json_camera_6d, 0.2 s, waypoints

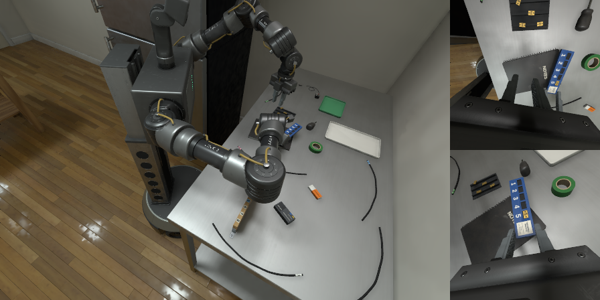R 262 -55 964, 47 11 88, 69 58 -44, 39. L 250 -231 981, -6 65 76, 66 59 -46, 28. Base. Camera 1639, 6 -65 -76
{"right": {"position": [0.262, -0.055, 0.964], "rotation": [0.556, -0.809, -0.190, 0.688, 0.576, -0.441], "gripper": 0.039}, "left": {"position": [0.250, -0.231, 0.981], "rotation": [0.751, -0.471, 0.463, 0.658, 0.593, -0.464], "gripper": 0.028}, "base": [0.000, 0.000, 0.000]}

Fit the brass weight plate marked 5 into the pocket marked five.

{"right": {"position": [0.297, -0.022, 0.938], "rotation": [0.543, -0.820, -0.182, 0.707, 0.563, -0.428], "gripper": 0.029}, "left": {"position": [0.248, -0.235, 0.983], "rotation": [0.750, -0.471, 0.463, 0.658, 0.595, -0.461], "gripper": 0.028}, "base": [0.000, 0.000, 0.000]}
